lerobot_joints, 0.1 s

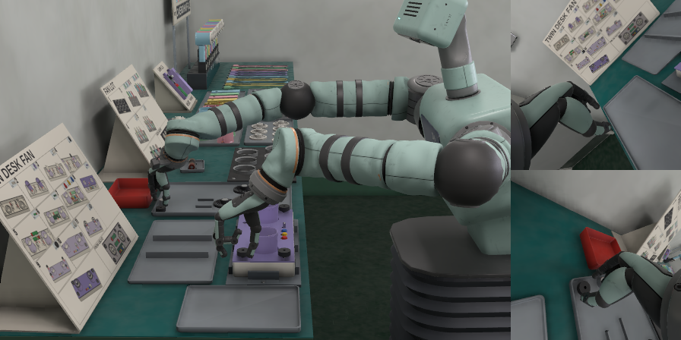R joints 103 31 -97 41 -134 87 -116, 744 -211 37, 0 0 -100, 64 -77 0, 20, tips 12 17 105, 13 62 105, 6 37 62. L joints 77 98 -58 121 92 -70 72, 527 328 132, 0 0 -100, -100 0 0, 18, tips 13 -17 105, 13 -61 105, 5 -36 62. Torso joints 152. Base. Camera 454 1460 618, 3 -96 -29, -100 -3 -1
{"right_j1.pos": 102.9, "right_j2.pos": 30.8, "right_j3.pos": -96.5, "right_j4.pos": 40.5, "right_j5.pos": -134.2, "right_j6.pos": 86.5, "right_j7.pos": -115.8, "right_grip.pos": 24, "right_thumb_x.pos": 12.3, "right_thumb_y.pos": 17.1, "right_thumb_z.pos": 104.6, "right_index_x.pos": 12.9, "right_index_y.pos": 61.7, "right_index_z.pos": 105.1, "right_middle_x.pos": 5.5, "right_middle_y.pos": 36.9, "right_middle_z.pos": 62.2, "left_j1.pos": 76.8, "left_j2.pos": 97.8, "left_j3.pos": -58.1, "left_j4.pos": 121.2, "left_j5.pos": 91.5, "left_j6.pos": -70.3, "left_j7.pos": 72.2, "left_grip.pos": 23, "left_thumb_x.pos": 13.0, "left_thumb_y.pos": -17.4, "left_thumb_z.pos": 104.8, "left_index_x.pos": 12.8, "left_index_y.pos": -60.7, "left_index_z.pos": 104.8, "left_middle_x.pos": 5.2, "left_middle_y.pos": -36.4, "left_middle_z.pos": 62.4, "t1.pos": 152.5, "forward.pos": 0.0, "left.pos": 0.0, "turn_left.pos": 0.0}

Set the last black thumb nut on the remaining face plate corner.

{"right_j1.pos": 102.9, "right_j2.pos": 31.0, "right_j3.pos": -96.6, "right_j4.pos": 40.9, "right_j5.pos": -134.3, "right_j6.pos": 86.5, "right_j7.pos": -115.6, "right_grip.pos": 25, "right_thumb_x.pos": 12.6, "right_thumb_y.pos": 17.7, "right_thumb_z.pos": 104.6, "right_index_x.pos": 12.9, "right_index_y.pos": 61.8, "right_index_z.pos": 105.1, "right_middle_x.pos": 5.5, "right_middle_y.pos": 36.9, "right_middle_z.pos": 62.3, "left_j1.pos": 76.8, "left_j2.pos": 97.8, "left_j3.pos": -58.1, "left_j4.pos": 121.2, "left_j5.pos": 91.5, "left_j6.pos": -70.3, "left_j7.pos": 72.2, "left_grip.pos": 23, "left_thumb_x.pos": 12.8, "left_thumb_y.pos": -17.5, "left_thumb_z.pos": 104.8, "left_index_x.pos": 12.7, "left_index_y.pos": -60.7, "left_index_z.pos": 104.8, "left_middle_x.pos": 5.1, "left_middle_y.pos": -36.6, "left_middle_z.pos": 61.6, "t1.pos": 152.5, "forward.pos": 0.0, "left.pos": 0.0, "turn_left.pos": 0.0}
